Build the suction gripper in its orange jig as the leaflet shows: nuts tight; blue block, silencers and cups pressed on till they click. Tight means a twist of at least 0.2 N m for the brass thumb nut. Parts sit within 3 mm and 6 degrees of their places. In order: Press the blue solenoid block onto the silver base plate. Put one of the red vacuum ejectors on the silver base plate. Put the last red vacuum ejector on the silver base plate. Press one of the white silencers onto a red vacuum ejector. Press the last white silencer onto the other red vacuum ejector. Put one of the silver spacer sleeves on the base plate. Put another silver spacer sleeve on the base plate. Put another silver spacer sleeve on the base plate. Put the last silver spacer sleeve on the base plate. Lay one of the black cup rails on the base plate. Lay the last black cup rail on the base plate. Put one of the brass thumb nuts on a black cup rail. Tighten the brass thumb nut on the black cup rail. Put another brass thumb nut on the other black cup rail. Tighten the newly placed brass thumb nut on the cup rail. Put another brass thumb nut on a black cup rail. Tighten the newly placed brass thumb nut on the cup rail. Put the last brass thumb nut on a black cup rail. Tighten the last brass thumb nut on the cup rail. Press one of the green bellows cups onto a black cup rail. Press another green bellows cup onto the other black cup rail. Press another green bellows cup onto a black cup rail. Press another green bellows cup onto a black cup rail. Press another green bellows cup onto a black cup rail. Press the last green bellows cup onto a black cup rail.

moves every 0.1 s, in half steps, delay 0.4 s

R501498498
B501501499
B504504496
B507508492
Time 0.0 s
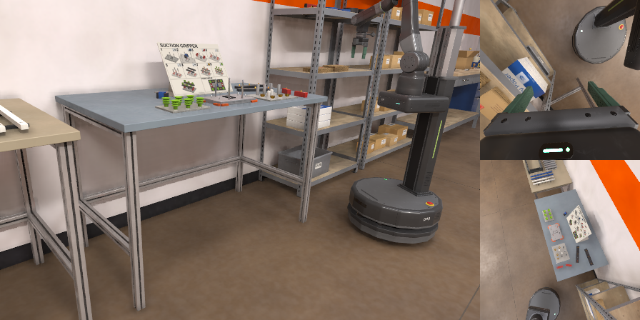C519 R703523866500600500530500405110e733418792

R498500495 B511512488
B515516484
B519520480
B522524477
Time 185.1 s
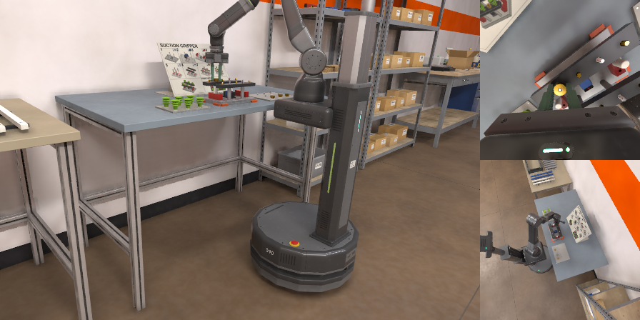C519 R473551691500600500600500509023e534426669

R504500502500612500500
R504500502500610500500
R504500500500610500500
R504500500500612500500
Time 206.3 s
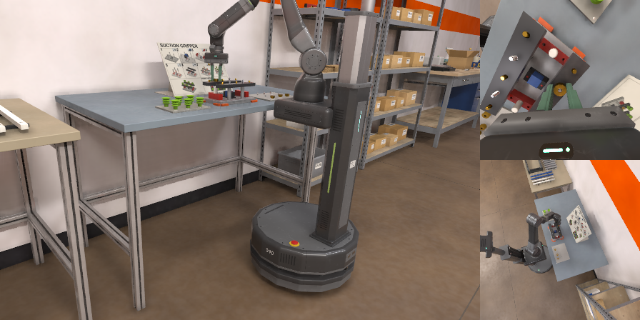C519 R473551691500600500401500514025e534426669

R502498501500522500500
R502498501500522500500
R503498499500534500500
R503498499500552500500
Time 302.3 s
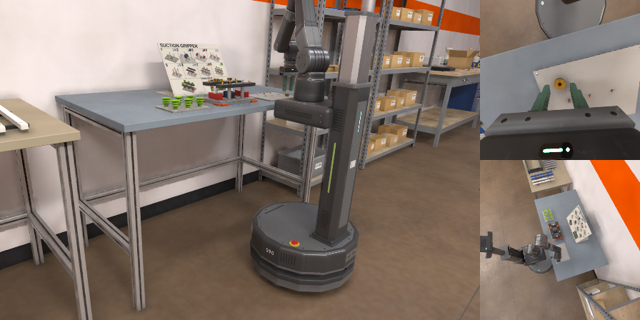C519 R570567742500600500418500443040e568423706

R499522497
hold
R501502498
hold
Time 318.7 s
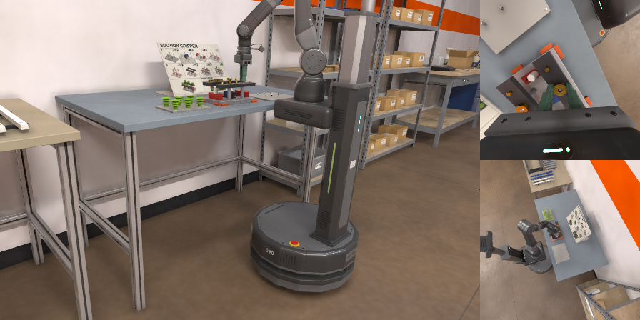C519 R506550689500600500519500402025e556417668

R502500501500610500500
R502500501500610500500
R502500501500610500500
R502500501500610500500
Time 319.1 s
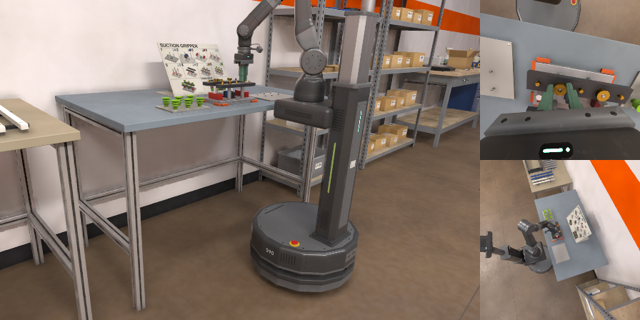C519 R506550689500600500440500420025e556417668

R502500501500612500500
R502500501500612500500
R502500501500610500500
R502500501500610500500
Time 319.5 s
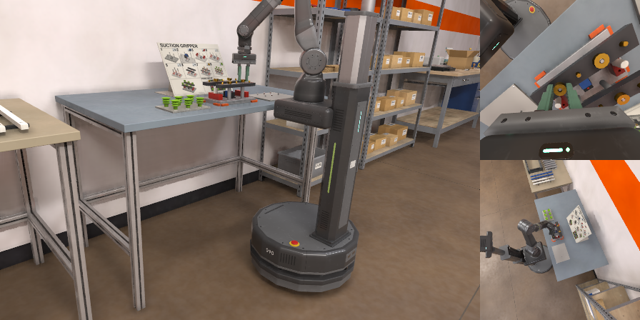C519 R506551689500600500400500490025e556417668

R502500501500610500500
R502500501500610500500
R502500501500586500500
R502500501500542500500
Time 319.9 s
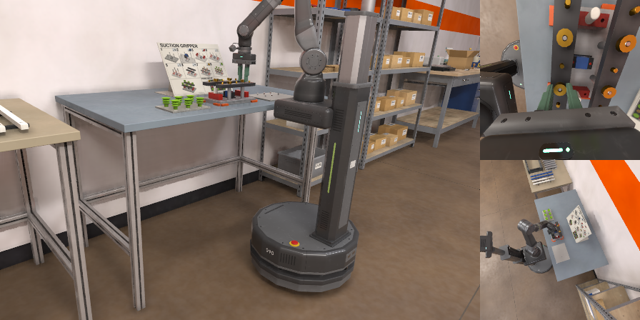C519 R506551689500600500426500567025e556417668

hold
hold
R502500501500500500510
R502500501500500500508
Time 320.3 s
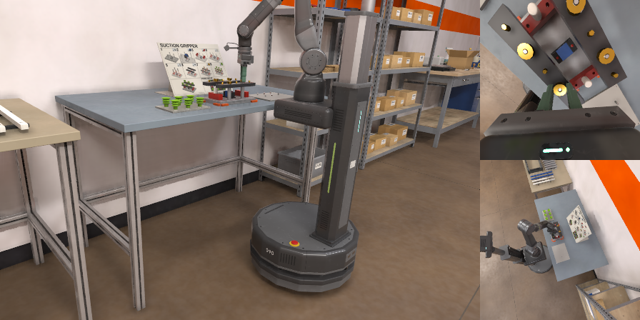C519 R506551689500600500486500599025e556417668

hold
hold
R500500500500492500500
R500500500500454500500
R500498500500412500500
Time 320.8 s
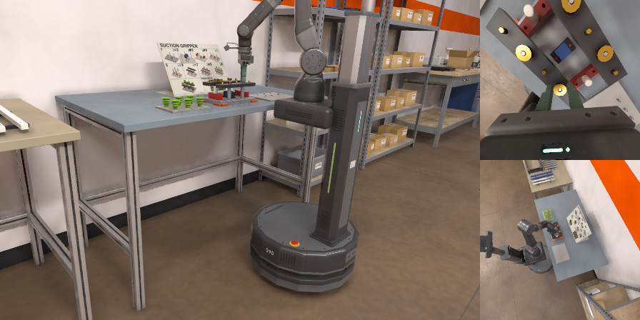C519 R506551689500600500487500599035e556417668

R502498501500394500500
R503500499500390500500
R503500499500390500500
R502500501500390500500
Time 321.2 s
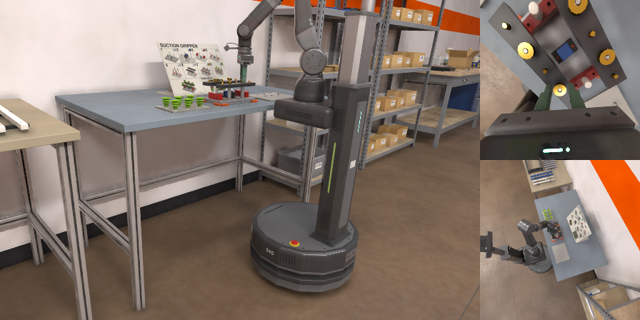C519 R506551689500600500473500596033e556417668

R502498501500390500500
R500498500500388500500
R500500500500388500500
R502500501500390500500
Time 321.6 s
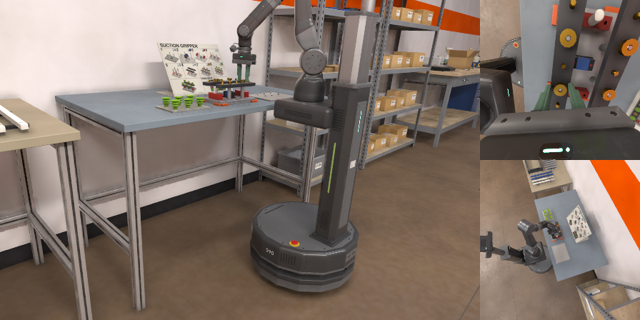C519 R507551689500600500411500546033e556417668

R502500501500390500500
R502500501500390500500
R500500500500390500500
R500498500500390500500
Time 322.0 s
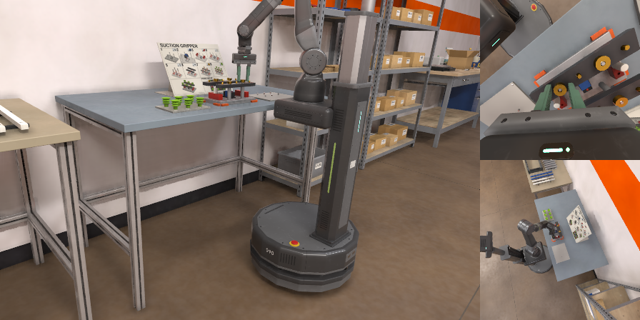C519 R506551689500600500406500465033e556417668

R502498501500390500500
R502500501500390500500
R502500501502390501500
R500500500502388501500
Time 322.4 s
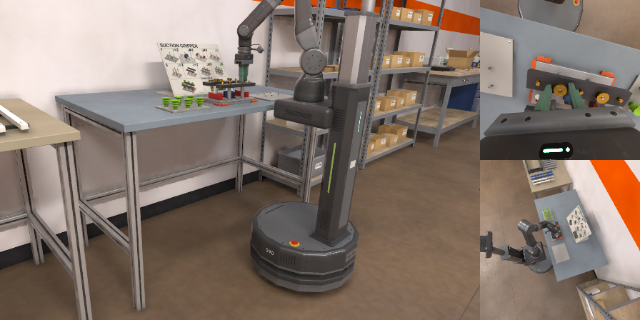C519 R506551689500600500462500407033e556417668

R503498499500388500500
R502500501500390500500
R502500501500390500500
R500500500500390500500
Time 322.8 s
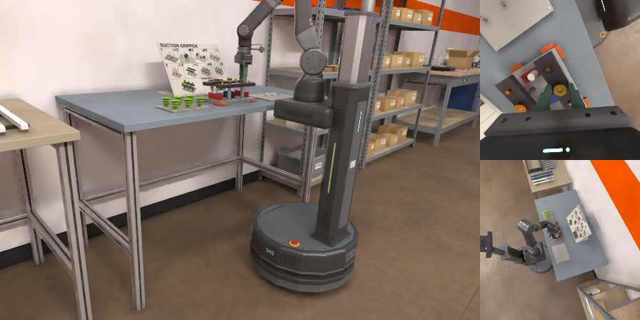C519 R506551689500600500543500410033e556417668

R500498500500390500500
R502498501502390501500
R502500501502390501500
R503500499500390500500
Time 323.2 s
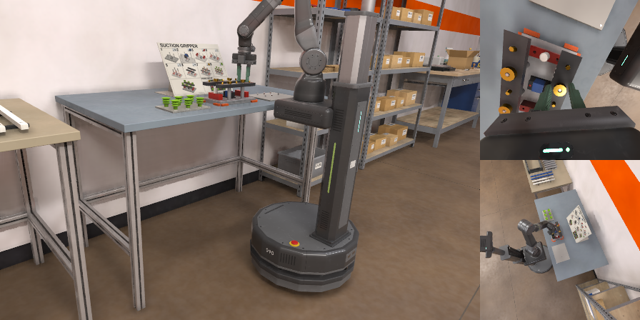C519 R507551689500600500596500471033e556417668

R500500500500390500500
R500498500500396500500
R502498501500434500500
hold
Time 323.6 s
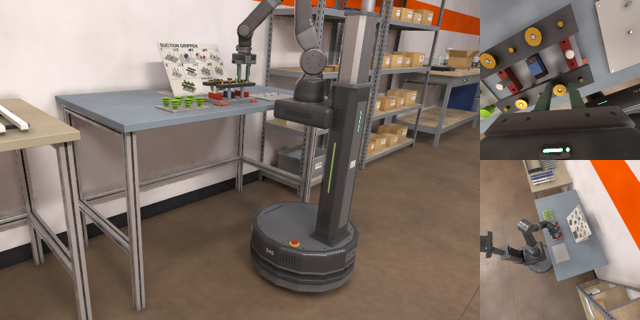C519 R506551689500600500586500551033e556417668

R502500501
hold
R500500500500500500467
hold
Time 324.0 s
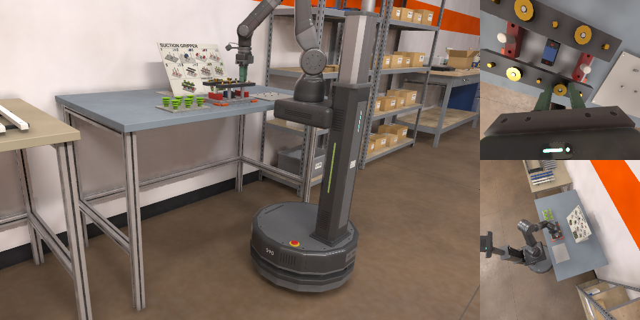C519 R506551689500600500533500594033e556417668

hold
hold
hold
hold
R503500499500508500500
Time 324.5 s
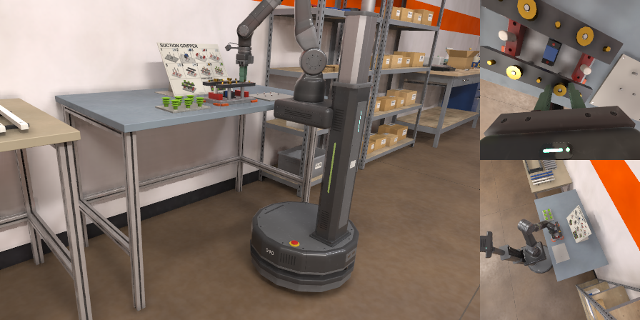C519 R506551689500600500532500595031e556417668

R503500499500546500500
R503500499500588500500
R503500499500608500500
R503500499500610500500
R503500499499610502500
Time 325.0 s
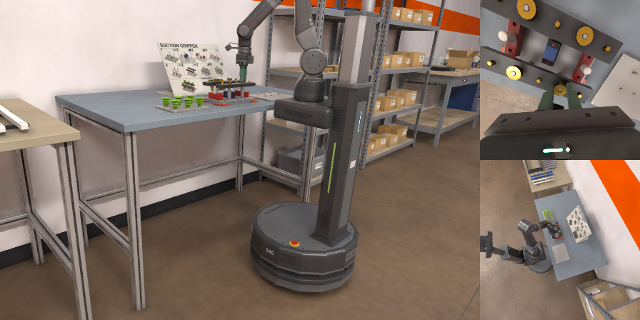C519 R506551689500600500534500594024e556417668

R503500499499612502500
R502500501500612500500
R502500501498610499500
R502500501500610500500
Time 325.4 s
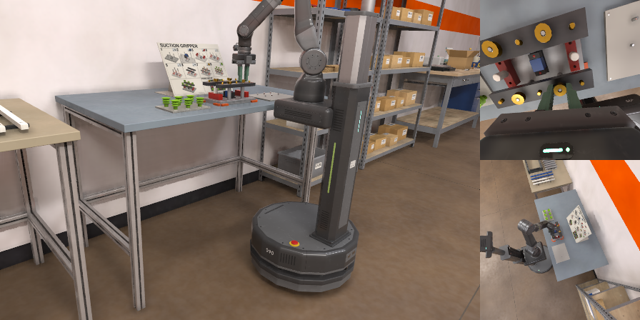C519 R506551689500600500588500548024e556417668

R502500501500610500500
R500500500500610500500
R500500500500610500500
R500500500500610500500
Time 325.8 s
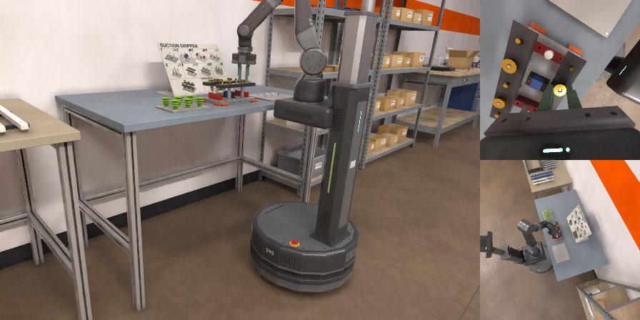C519 R506551689500600500594500467024e556417668

R502500501500612500500
R502500501500612500500
R502500501500610500500
R502500501500610500500
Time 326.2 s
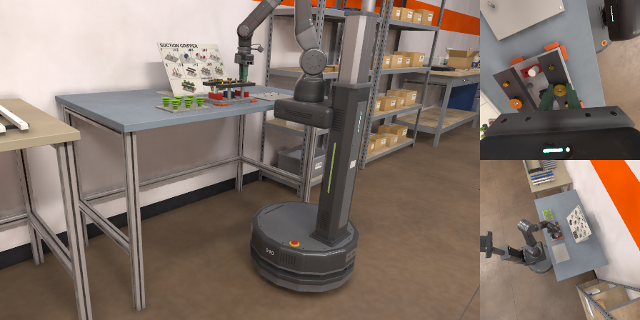C519 R506551689500600500539500408023e556417668

R502500501500610500500
R502500501500610500500
R502500501500612500500
R502500501500612500500
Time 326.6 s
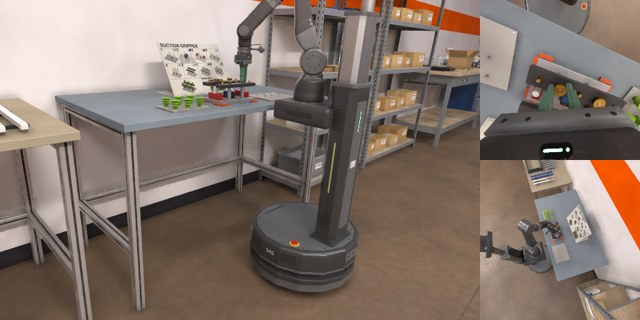C519 R506551689500600500458500409023e556417668

R502500501500610500500
R502500501500610500500
R502500501500610500500
R502500501500610500500
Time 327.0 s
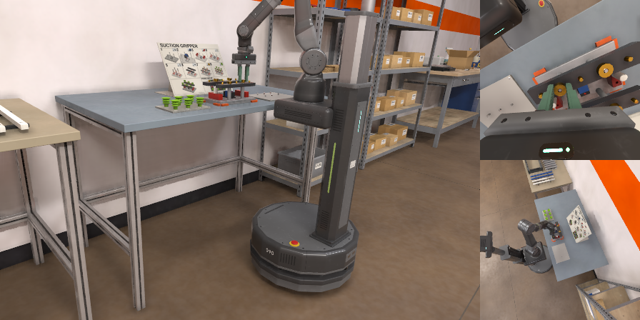C519 R506551689500600500405500470023e556417668

R502500501500610500500
R502500501500612500500
R502500501500604500500
R502500501500564500500
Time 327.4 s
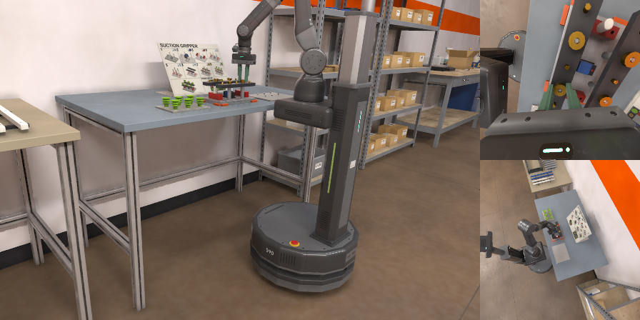C519 R506551689500600500414500550023e556417668

R502500501500522500500
hold
hold
R502500501500500500510
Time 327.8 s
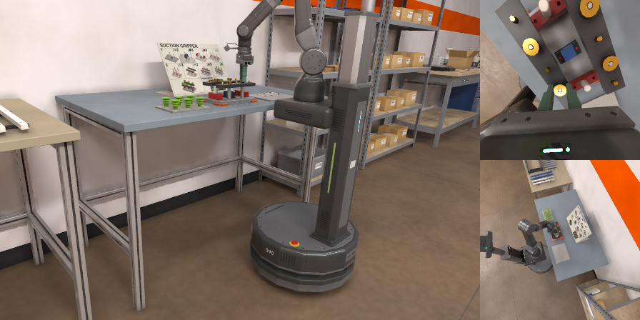C519 R506551689500600500477500597023e556417668

hold
hold
hold
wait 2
R502498501500474500500
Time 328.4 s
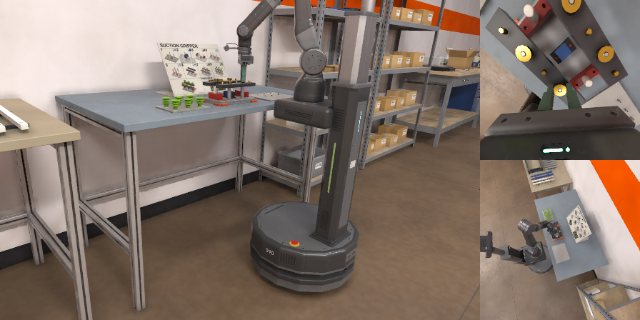C519 R506551689500600500487500599023e556417668

R502498501500426500500
R502500501500392500500
R501500498500382500500
R501500498500382500500
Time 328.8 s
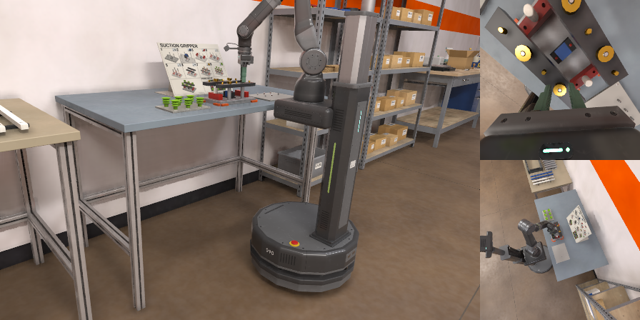C519 R506551689500600500485500599033e556417668

R502500501500382500500
R502500501500380500500
R502498501500380500500
R502498501500382500500
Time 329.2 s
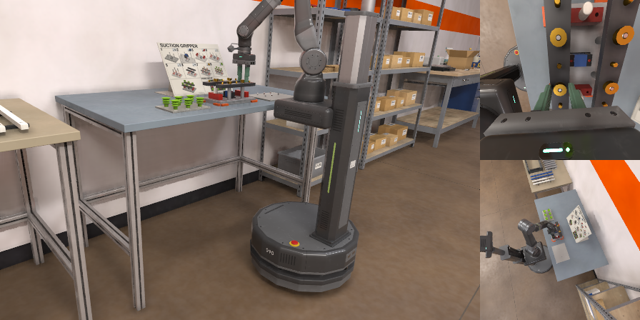C519 R506551689500600500419500559033e556417668

R502500501500382500500
R500500500500382500500
R500500500500382500500
R502500501500380500500
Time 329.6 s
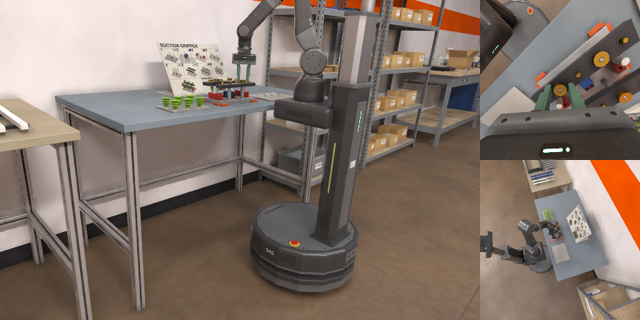C519 R506551689500600500403500474033e556417668

R502498501500380500500
R502498501500382500500
R500500500500382500500
R500500500500380500500
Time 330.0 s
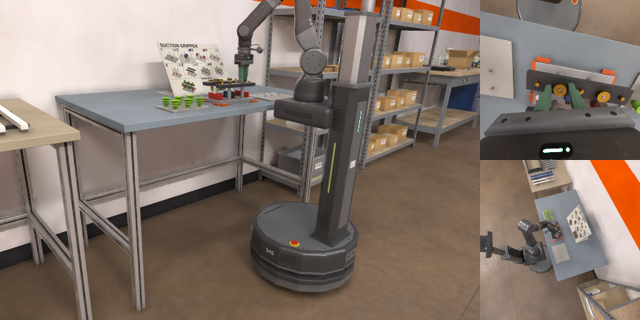C519 R506551689500600500460500408033e556417668

R500500500500380500500
R503498499500382500500
R503498499502382501500
R502500501502380501500
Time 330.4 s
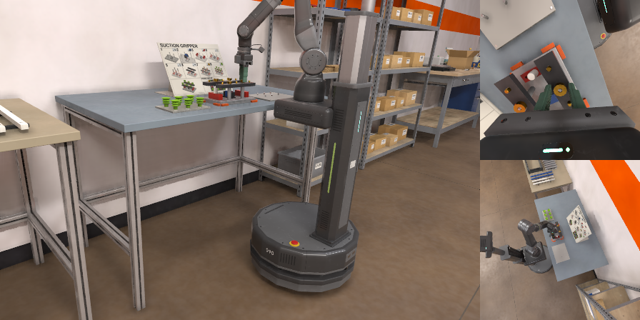C519 R506551689500600500546500411033e556417668

R502500501500380500500
R502500501500382500500
R500500500500382500500
R500500500500382500500
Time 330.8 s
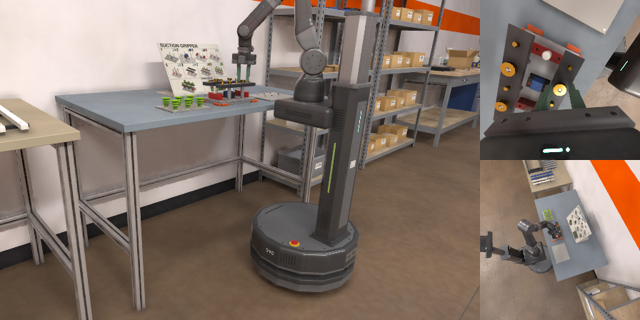C519 R506551689500600500598500481033e556417668

R502498501500382500500
R502498501500408500500
R502500501500454500500
hold
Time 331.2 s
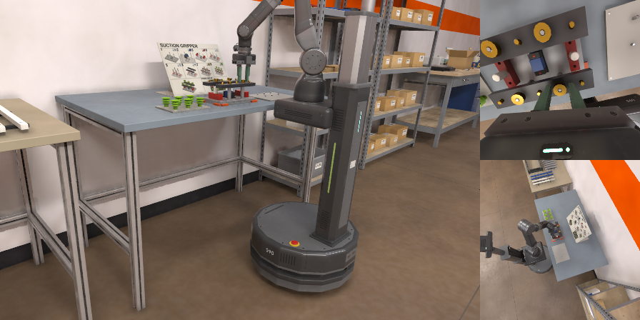C519 R506551689500600500576500565033e556417668

hold
hold
R501498498500500500467
hold
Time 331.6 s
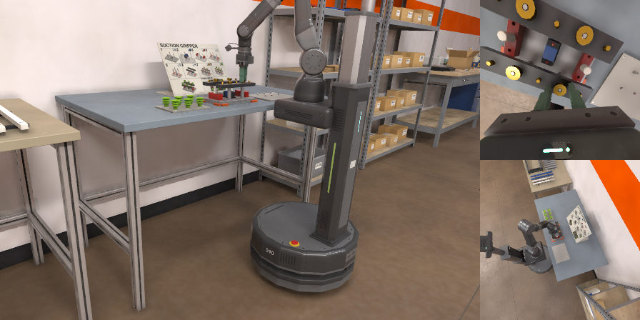C519 R506551689500600500532500595033e556417668

R502500501
hold
R502500501
hold
R502500501500526500500
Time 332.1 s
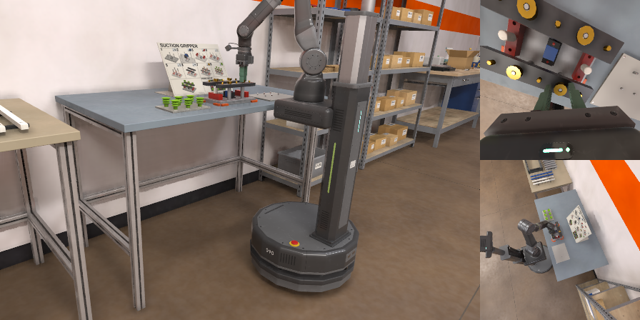C519 R506551689500600500532500595028e556417668

R502500501500570500500
R502500501500600500500
R502500501499608502500
R502500501499610502500
R502500501500610500500
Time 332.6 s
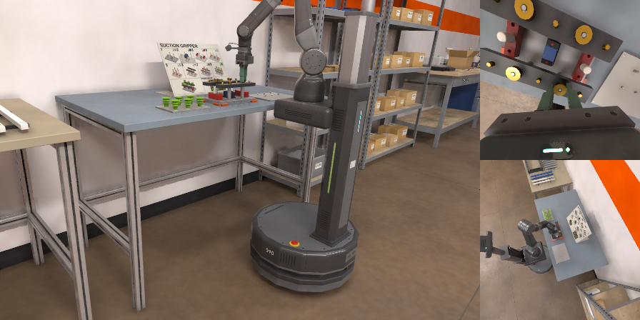C519 R506551689500600500539500592025e556417668

R502500501500610500500
R502500501500612500500
R502500501500612500500
R502500501500610500500
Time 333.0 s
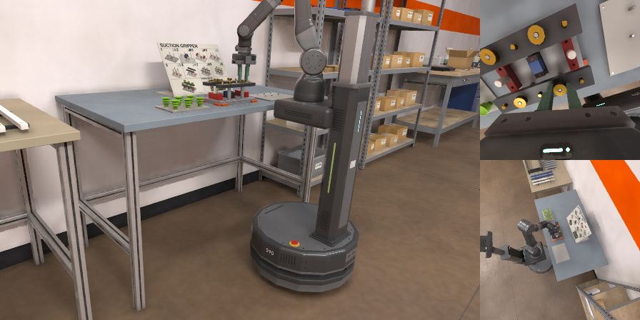C519 R506551689500600500593500537025e556417668

R502500501500610500500
R502500501500610500500
R502500501500610500500
R502500501500610500500
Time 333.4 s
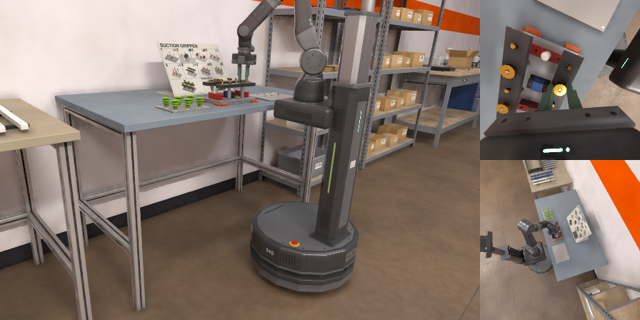C519 R506551689500600500590500456025e556417668

R502500501500610500500
R502500501499612502500
R502500501499612502500
R502500501500610500500
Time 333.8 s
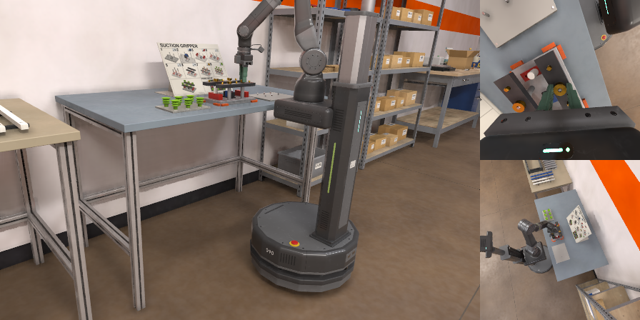C519 R506551689500600500529500404025e556417668

R502500501500610500500
R502500501500610500500
R502500501500610500500
R502500501500610500500
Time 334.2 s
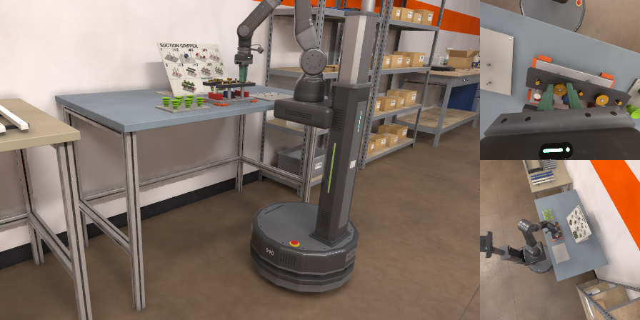C519 R506551689500600500448500415025e556417668

R502500501500610500500
R502500501500612500500
R502500501499612502500
R502500501499610502500
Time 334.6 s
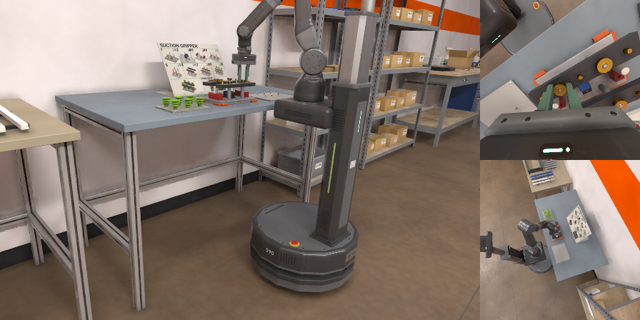C519 R506551689500600500402500481025e556417668

R502500501500610500500
R502500501500610500500
R502500501500586500500
R502500501500542500500
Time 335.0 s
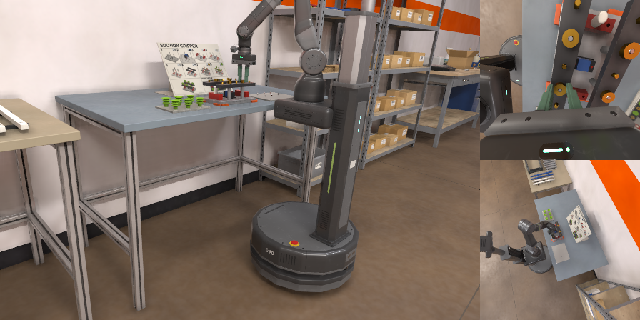C519 R506551689500600500420500560025e556417668

hold
hold
R502500501500500500510
R502500501500500500508
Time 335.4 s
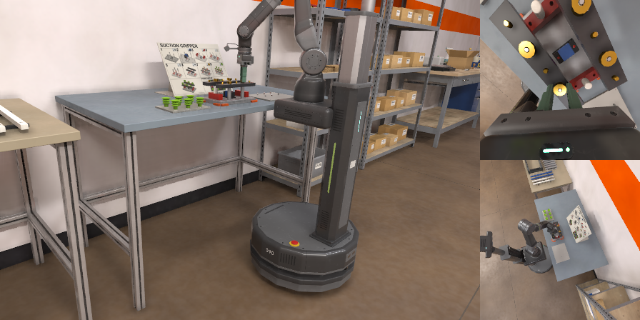C519 R506551689500600500483500599025e556417668

hold
hold
R500500500500492500500
R500500500500454500500
R502498501500414500500
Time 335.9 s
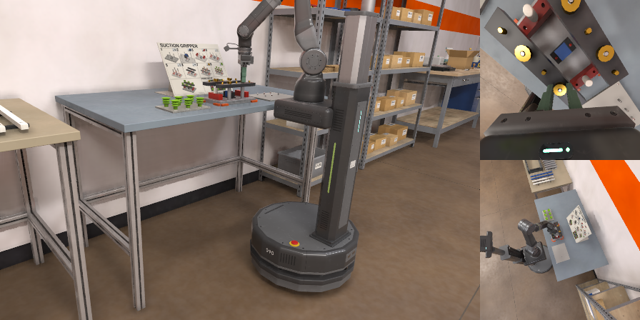C519 R506551689500600500488500599025e556417668

R502498501500396500500
R502500501500392500500
R500500500500392500500
R500500500500392500500
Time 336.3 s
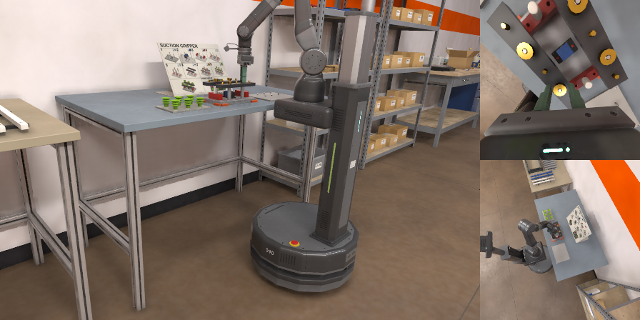C519 R506551689500600500474500596033e555417668

R503498499500392500500
R503498499500392500500
R502500501500392500500
R500500500500392500500
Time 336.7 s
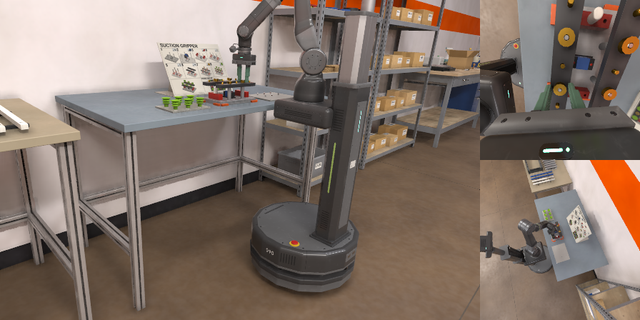C519 R506551689500600500413500548033e555417668

R502500501500392500500
R502500501500392500500
R502500501500392500500
R500498500500392500500
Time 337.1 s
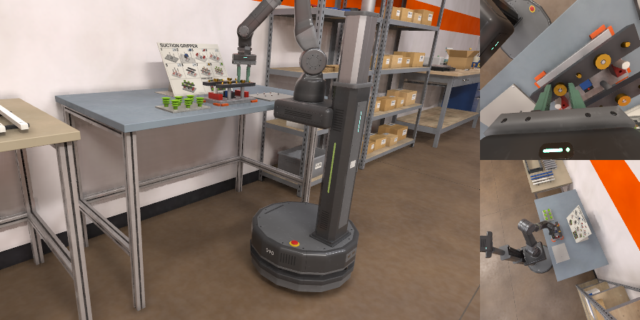C519 R507551689500600500405500469033e556417668

R500498500500392500500
R502500501500392500500
R502500501500392500500
R502500501500392500500
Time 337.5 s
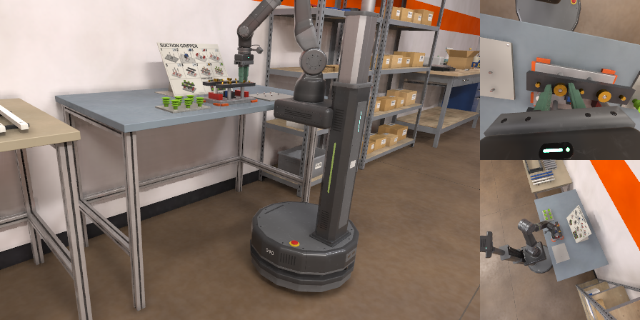C519 R507551689500600500457500410033e556417668

R500498500500390500500
R500498500502398501500
R502500501502438501500
R503500499500478500500
